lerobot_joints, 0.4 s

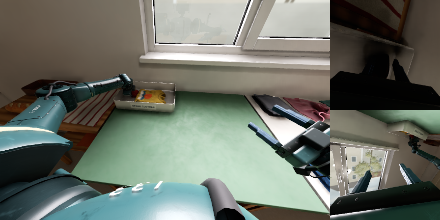R joints 16 80 -30 136 129 4 99, 431 -161 236, 68 73 0, -67 62 -42, 81. L joints 74 53 -86 60 49 -49 135, 654 527 36, 56 39 -73, 73 19 66, 46. Torso joints 319. Base. Head 22 42. Camera 107 31 474, 69 28 -67, 38 -93 0
{"right_j1.pos": 15.9, "right_j2.pos": 79.8, "right_j3.pos": -30.4, "right_j4.pos": 136.3, "right_j5.pos": 128.8, "right_j6.pos": 4.4, "right_j7.pos": 99.5, "right_grip.pos": 73, "left_j1.pos": 73.7, "left_j2.pos": 52.9, "left_j3.pos": -86.5, "left_j4.pos": 60.1, "left_j5.pos": 48.8, "left_j6.pos": -48.9, "left_j7.pos": 135.5, "left_grip.pos": 42, "t1.pos": 318.9, "forward.pos": 0.0, "left.pos": 0.0, "turn_left.pos": 0.0, "pan.pos": 22.1, "tilt.pos": 41.9}

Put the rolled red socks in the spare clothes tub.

{"right_j1.pos": 15.9, "right_j2.pos": 79.9, "right_j3.pos": -30.4, "right_j4.pos": 136.3, "right_j5.pos": 128.8, "right_j6.pos": 4.4, "right_j7.pos": 99.5, "right_grip.pos": 73, "left_j1.pos": 74.1, "left_j2.pos": 52.9, "left_j3.pos": -86.4, "left_j4.pos": 60.6, "left_j5.pos": 48.5, "left_j6.pos": -49.7, "left_j7.pos": 135.4, "left_grip.pos": 47, "t1.pos": 318.9, "forward.pos": 0.0, "left.pos": -0.1, "turn_left.pos": 0.0, "pan.pos": 22.0, "tilt.pos": 42.0}
